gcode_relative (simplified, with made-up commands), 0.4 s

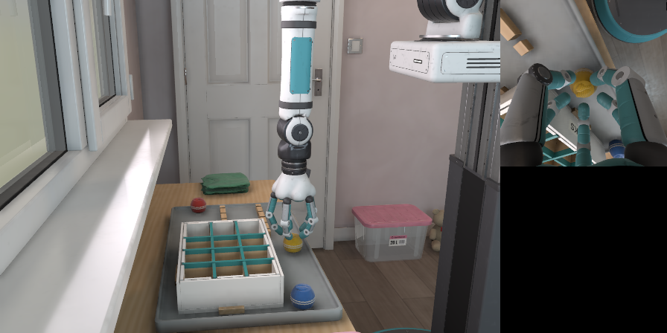R 431 116 794, 0 0 -100, -23 97 0, 43, tips 0 -31 146, 27 -9 146, 17 23 146, -16 23 146, -27 -9 146. Base. Camera 512 1178 1256, 2 -96 -27, -100 -2 -1

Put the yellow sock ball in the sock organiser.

G91 G1 X-0.4 Y0.0 Z-9.4 A0.0 B0.0 C0.0 S44.1
